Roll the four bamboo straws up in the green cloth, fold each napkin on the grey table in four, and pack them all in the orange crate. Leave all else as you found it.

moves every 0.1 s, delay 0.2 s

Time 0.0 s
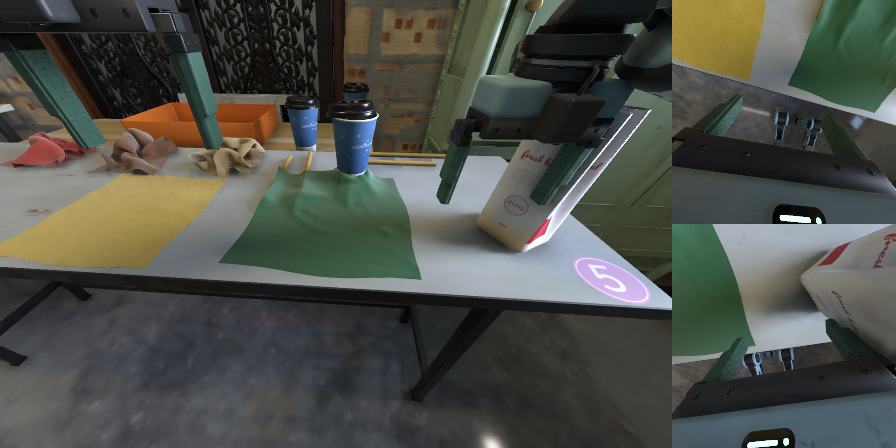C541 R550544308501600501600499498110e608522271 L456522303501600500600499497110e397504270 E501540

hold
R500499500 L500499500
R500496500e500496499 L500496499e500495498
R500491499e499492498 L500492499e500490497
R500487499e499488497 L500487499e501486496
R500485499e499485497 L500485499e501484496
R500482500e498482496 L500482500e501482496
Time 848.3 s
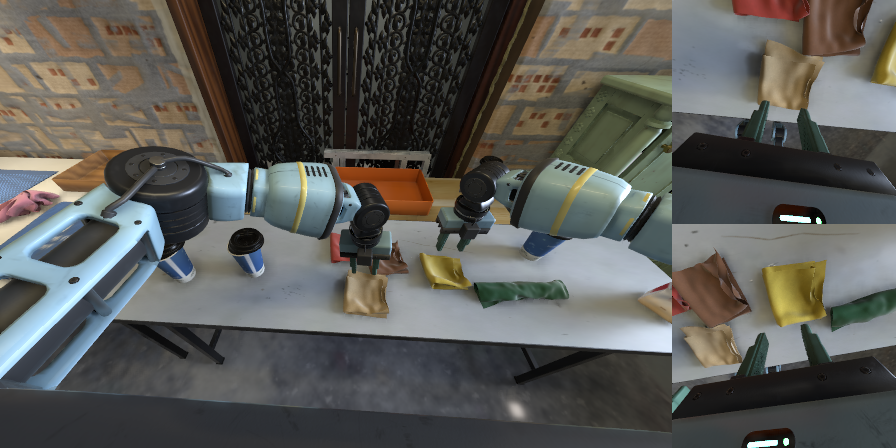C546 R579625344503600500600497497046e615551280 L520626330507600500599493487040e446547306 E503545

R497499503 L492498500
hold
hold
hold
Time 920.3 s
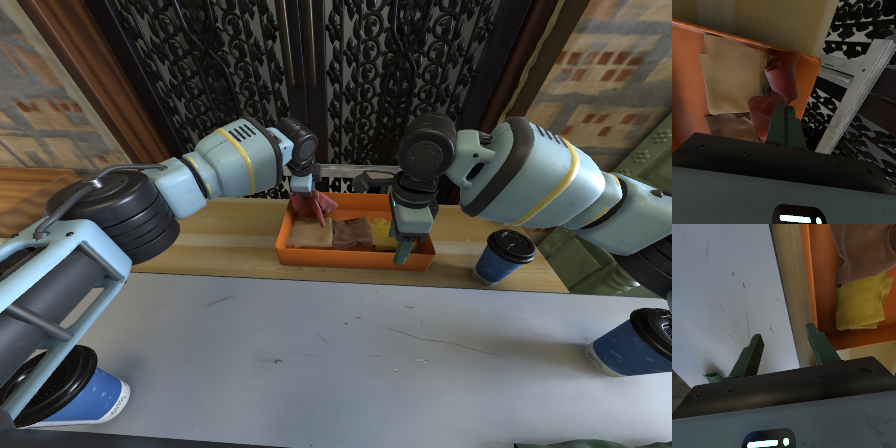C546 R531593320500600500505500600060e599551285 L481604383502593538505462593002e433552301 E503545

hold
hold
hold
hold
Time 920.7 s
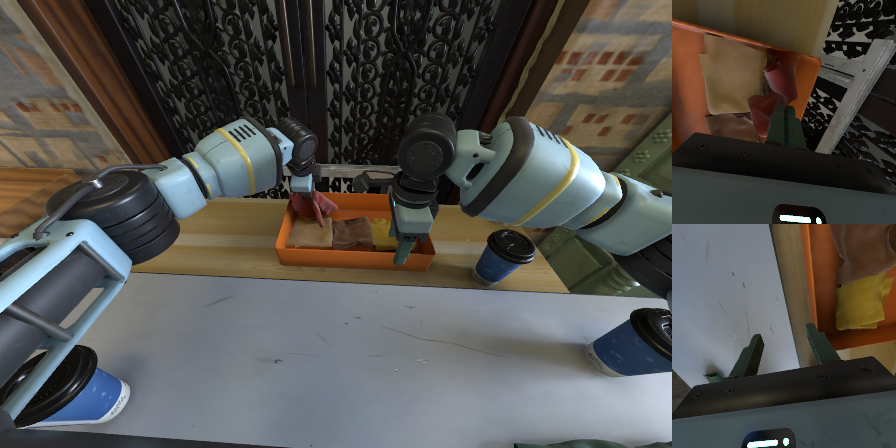C546 R531593320500600500505500600060e599551285 L481604383502593538505462593002e433552301 E503545

L506495504502500500500
L511491508505500500500
L513488510507500500500
L512489511507500500500
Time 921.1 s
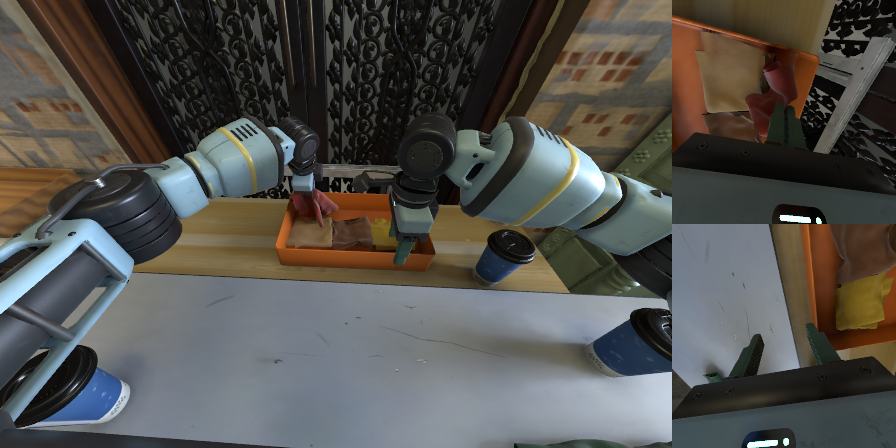C546 R531593320500600500505500600060e599551285 L482604383502592538505462592002e434552301 E503545

L512489510506500499500
L511490509506500499500
L507497506
L502506502
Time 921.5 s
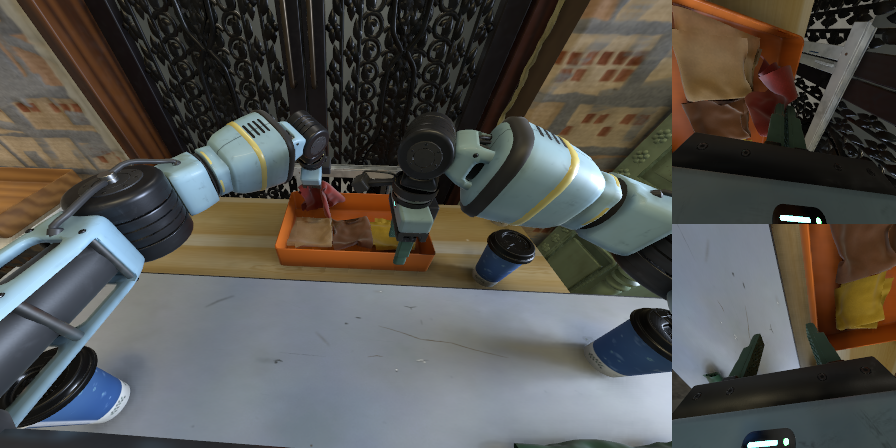C546 R531593320500600500505500600060e599551285 L488598388502588548504452588002e439550301 E503545

L499510500
L498509500
L493508498
L488507496499500500500
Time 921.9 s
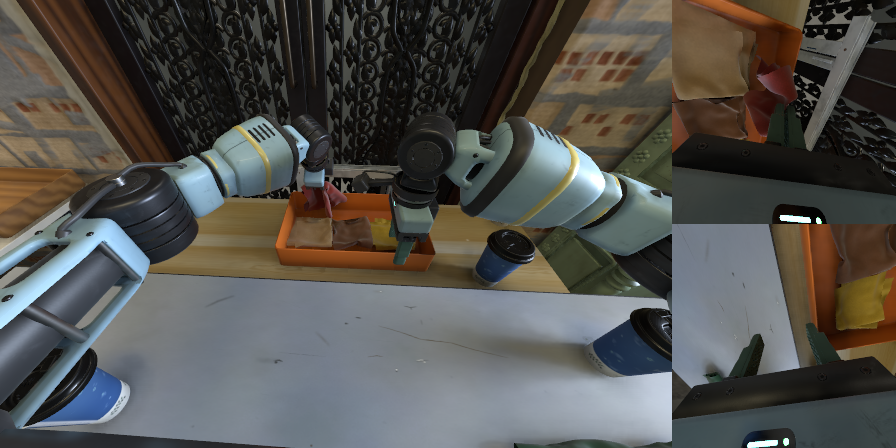C546 R531593320500600500505500600060e599551284 L489600389502587550504450587002e440551301 E503545

L485507494
L486507494498500500500
L486508494
L487506495498500500500
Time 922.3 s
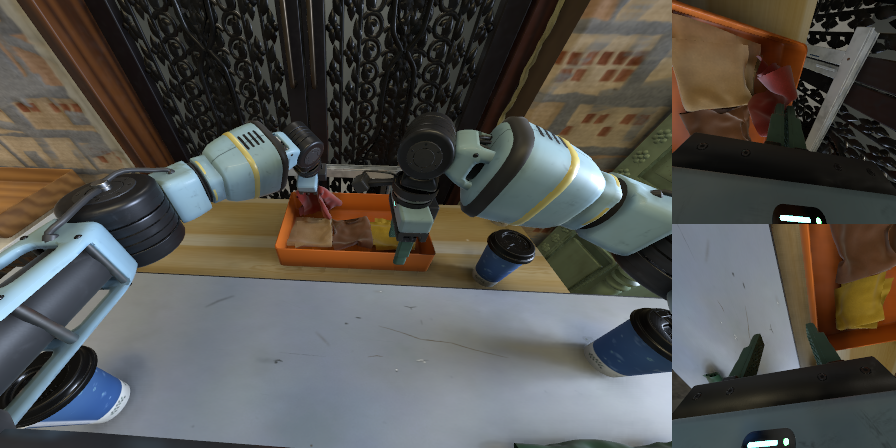C546 R531593320500600500505500600060e599551285 L484604387502587549504451587002e435553301 E503545

L491504497
L497501499
hold
hold
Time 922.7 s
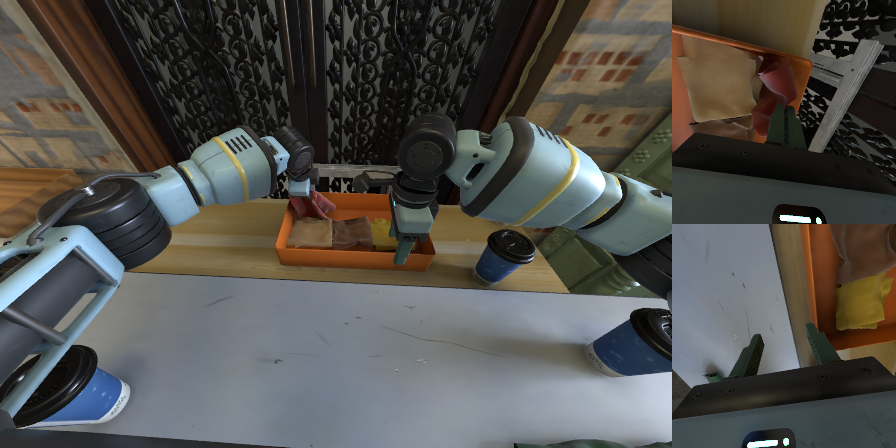C546 R531593320500600500505500600060e599551285 L479606386502588547504453588002e429554300 E503545

hold
hold
hold
hold
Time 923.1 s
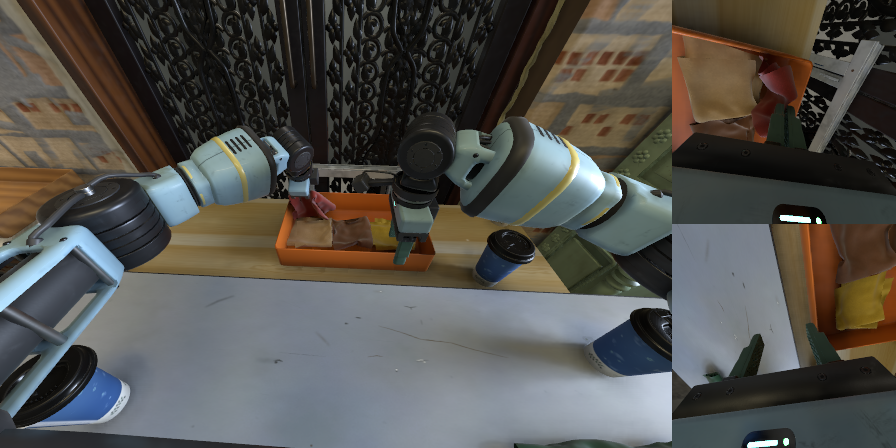C546 R531593320500600500505500600060e599551285 L479606386502588547504453588002e429554300 E503545

L501507491497500500500e498498500
L501514483494500501500
L501516479492500501500
L502517479491500500500
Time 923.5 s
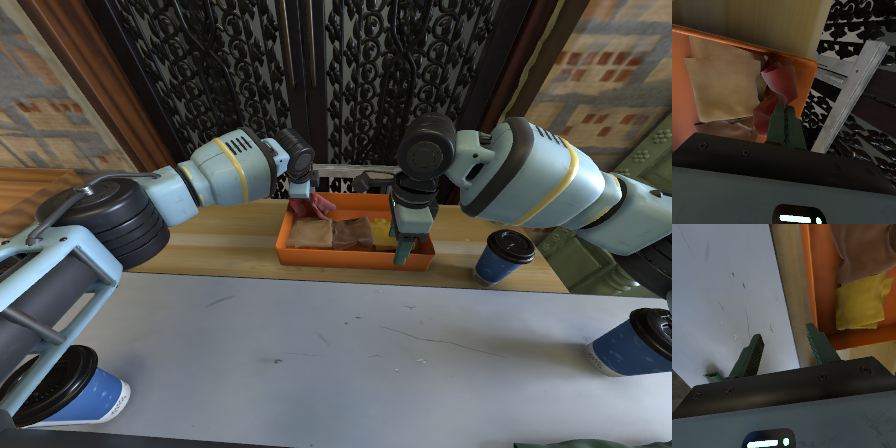C546 R531593320500600500505500600060e599551285 L479608383502590544504456590002e429554300 E503545

L502518478490500500500
L502519478490500500500
L502519478490500501500
L502519478489500501500
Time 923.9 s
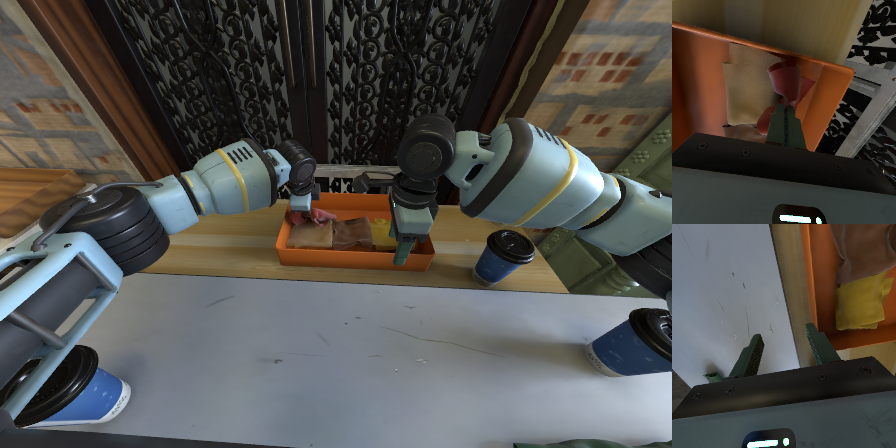C546 R531594320500600500505500600060e599551285 L480616374501595532505468595002e427557300 E503545

L502518480490500500500
L502518482490500500500
L501518483490500501500
L501516484491500501500
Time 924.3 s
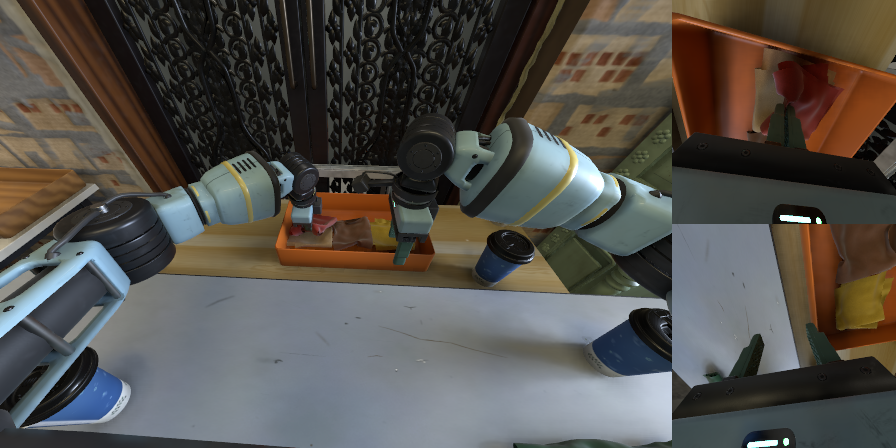C546 R531594320500600500505500600060e599551285 L481624365501598517505483598002e428561299 E503545

L500510490
L500503497498500500500
L500500499
hold
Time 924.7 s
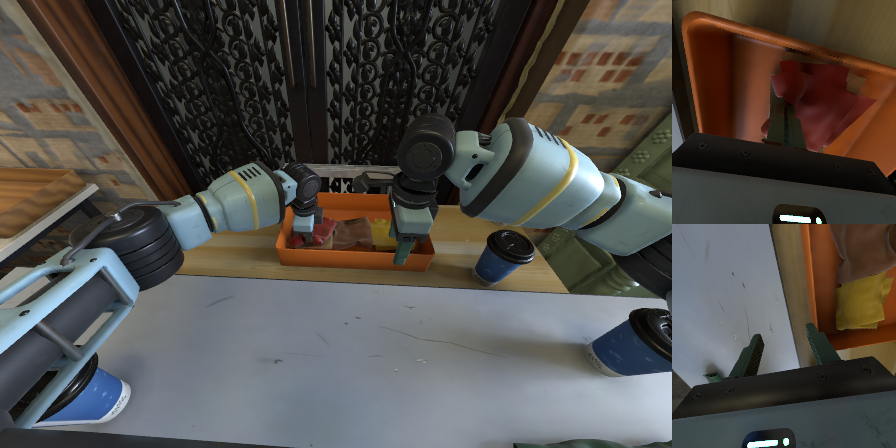C546 R531594320500600500505500600060e599551285 L481629360500600507505493600002e430564299 E503545

hold
hold
hold
L500504498498500500500
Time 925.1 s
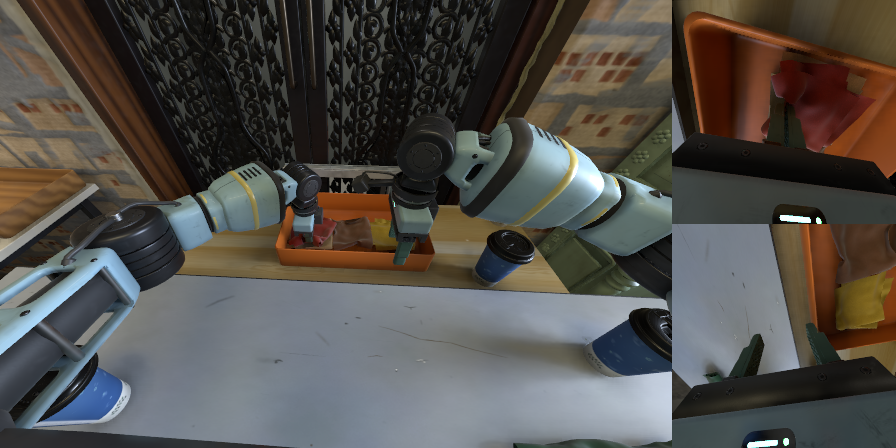C546 R531594320500600500505500600060e599551285 L481629360500600507505493600002e430564299 E503545

L500508496497500500514
L500507495497500500506
L500502496498500500509e500498501
L500500496498500500500
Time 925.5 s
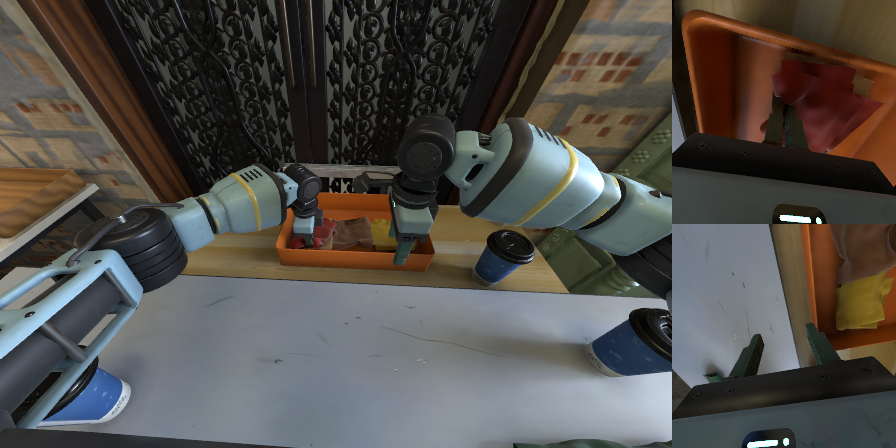C546 R531594320500600500505500600060e599551285 L481631358500600504505496600012e431565298 E503545

L500499496498500500513
L500500495
L500500496499500500500
L500500497
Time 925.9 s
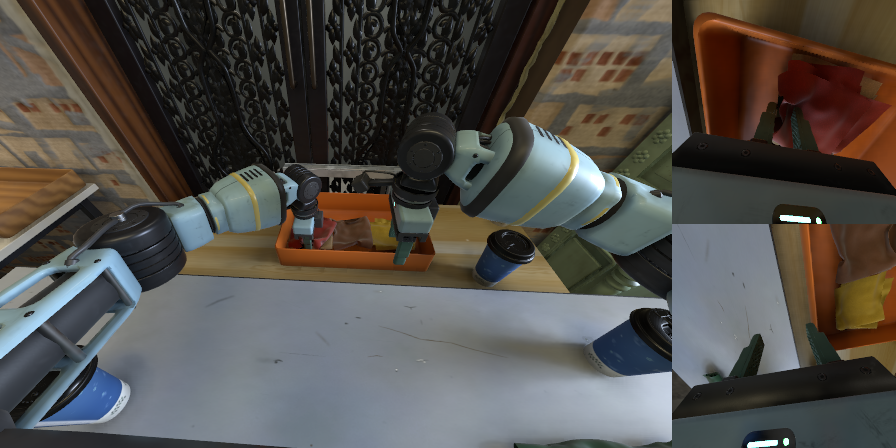C546 R531593320500600500505500600060e599551285 L481631357500600501505499600022e431565299 E503545

hold
hold
hold
L500497498498500500500
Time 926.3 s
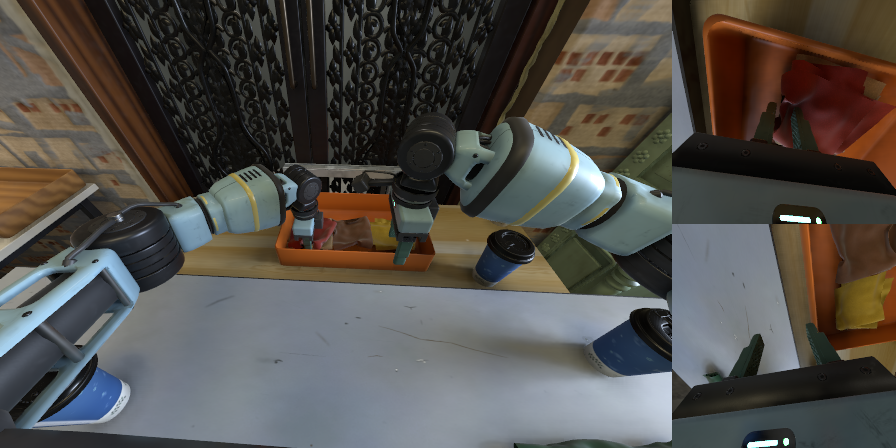C546 R531593320500600500505500600060e599551285 L481631356500600500505500600022e430565299 E503545

L500495495497500500500
L500494494496500500500
L500492495496500500500
L500479498
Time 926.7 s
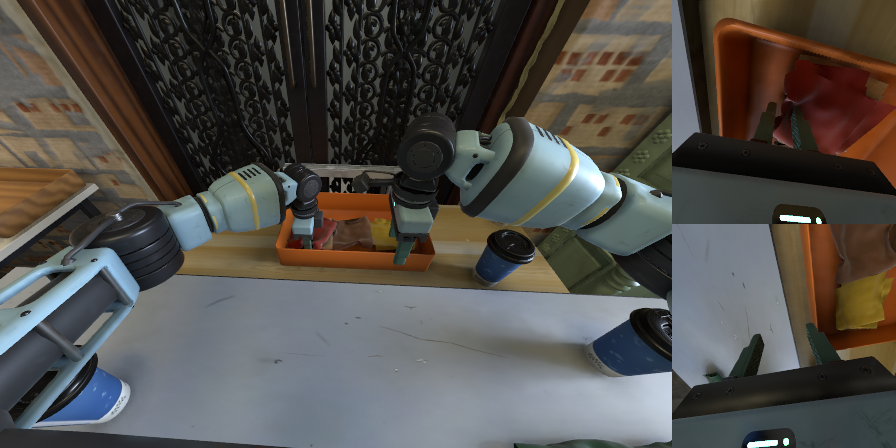C546 R531593320500600500505500600060e599551285 L481630355500600498505502600022e430564299 E503545

L500465499500500500506
L500459497501499501500
L500460495502499500512e488477502
L500460495502500500500
